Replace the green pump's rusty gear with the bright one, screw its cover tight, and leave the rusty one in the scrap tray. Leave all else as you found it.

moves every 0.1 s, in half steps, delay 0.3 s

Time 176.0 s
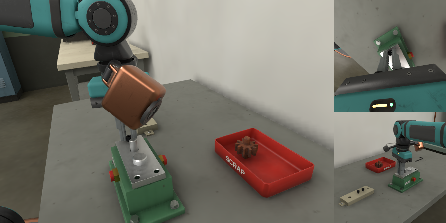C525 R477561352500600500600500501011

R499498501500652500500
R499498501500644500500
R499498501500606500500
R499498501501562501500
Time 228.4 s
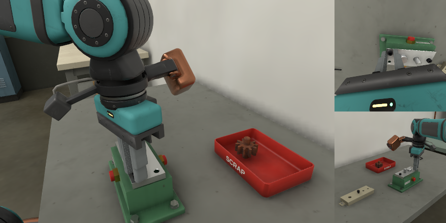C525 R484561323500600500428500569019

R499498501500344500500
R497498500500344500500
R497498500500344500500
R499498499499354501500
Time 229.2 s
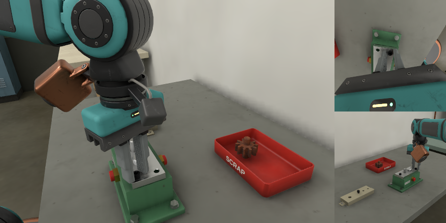C525 R484562323500600500437500423019

hold
hold
R497498500
R497498500500508500500
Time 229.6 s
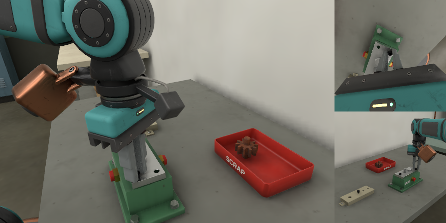C525 R485561323500600500452500412012

R497498500500548500500
R497498500500592500500
R497498500500628500500
R497498500500644500500
R497498500500650500500
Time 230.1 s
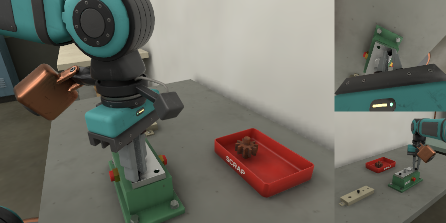C525 R485561323500600500447500415012

R499498501500654500500
R499498501500654500500
R499498501500654500500
R499498501499654499500
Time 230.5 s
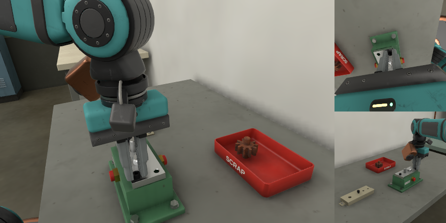C525 R484561323500600500404500470012

R499498501499654499500
R499498501499654499500
R499498501500654497500
R499498501500656497500
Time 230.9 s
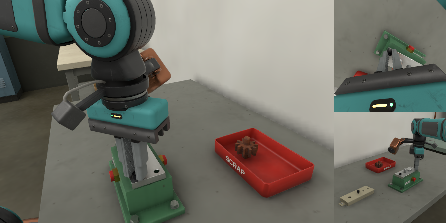C525 R484562323499600500414499550012

R500498500499656499500
R500498500499656499500
R500498500499654499500
R500498500499654499500
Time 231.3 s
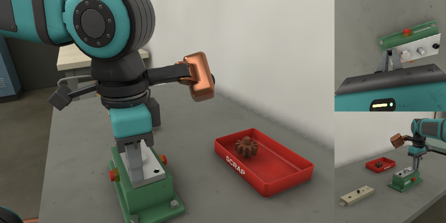C525 R484562323499600501479499598012

R499498499497654500500
R499498499497654500500
R499498499497654500500
R497498500499656501500
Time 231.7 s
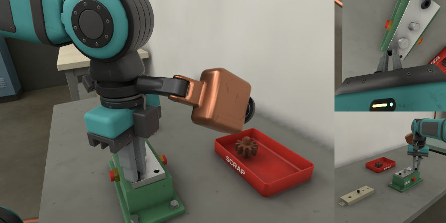C525 R484562323500600501558499581012

R499498501500656500500
R499498501500654500500
R499498501500656500500
R499498501500656500500
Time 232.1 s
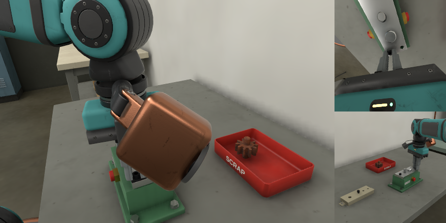C525 R484562323501600500599499512011

R499498501501656501500
R497498500501654501500
R497498500501646501500
R497498500500608500500
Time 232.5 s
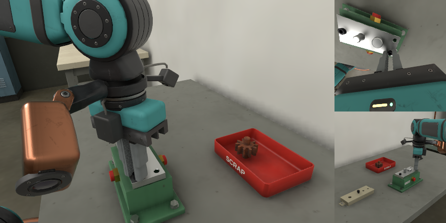C525 R484562323501600500575499434013

R497498500500566500500
hold
hold
hold
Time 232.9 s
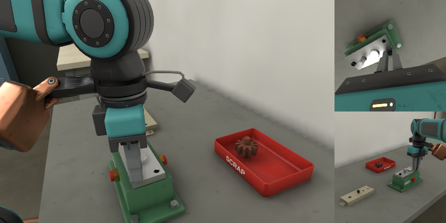C525 R484562323500600499508499400013

hold
R497498500500500500510
R497498500500500500508
hold
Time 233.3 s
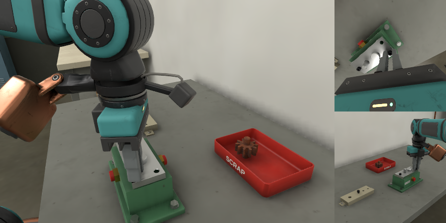C525 R484562323500600500496500400012

hold
R499494501500498500500
R499476501500484500500
R497456505500466500500
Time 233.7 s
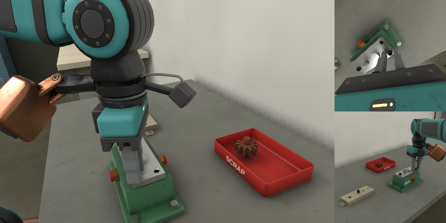C525 R484562323500600500495500400020

R494446524500430500500
R493446546500394500503
R490464570500368500500
R488480586501356499500
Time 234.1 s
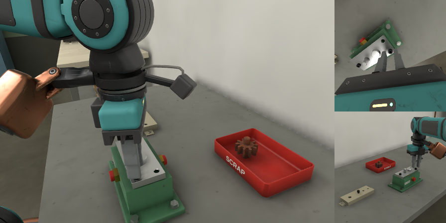C525 R484558324500600500506500400020

R486494593501352499500
R486500596501352499500
R486504596501350499500
R486504596501350499500
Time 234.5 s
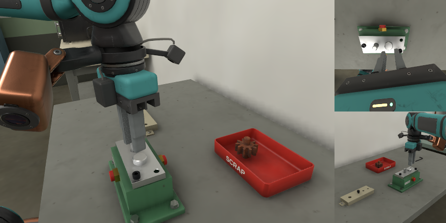C525 R483553334499600500567500426023

R486504596501350499500
R485504597501350499500
R485504597501350499500
R485504597501350499500
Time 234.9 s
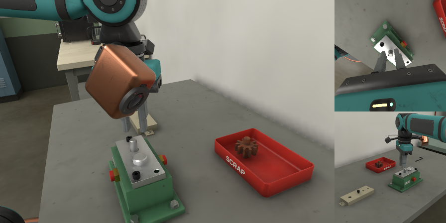C525 R482554349500600500600500497023

R486504596501352499500
R486504596501352499500
R488504597503352500500
R486504598503350500500
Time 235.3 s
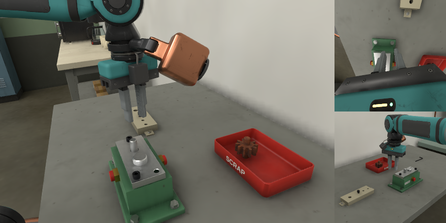C525 R480555364500600499571501571023

R486504598503350500500
R485504597503350500500
R486504596501350501500
R486504596501350501500
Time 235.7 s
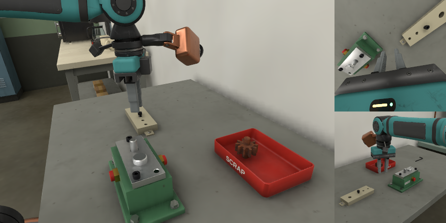C525 R478556379500600499499501600023

R486504596501350501500
R488508594503352500500
R489520587503352500500
R490536576501356501500
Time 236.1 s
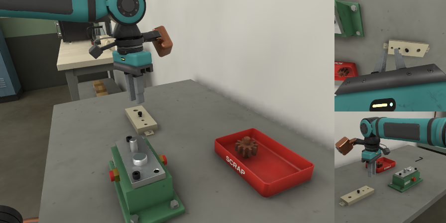C525 R476557394500600499427500568023

R493554552501376501500
R494560529501404501500
R496548514501440501500
hold
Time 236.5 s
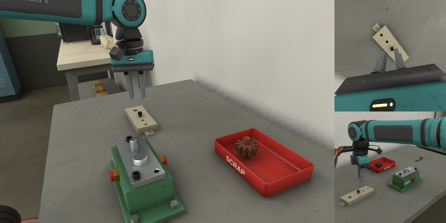C525 R475560407500600499400500495023

R499510501
R499502499500496500500
hold
hold
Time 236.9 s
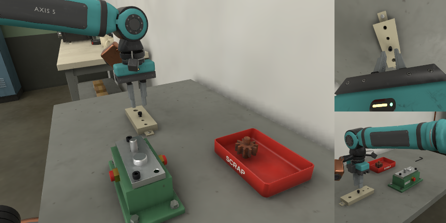C525 R475567410500600500407500462023

R497514500
R497528500
R497536500
R497534500
R497522500
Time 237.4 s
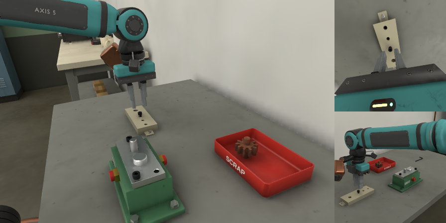C525 R475568410500600500408500461023

hold
hold
hold
hold
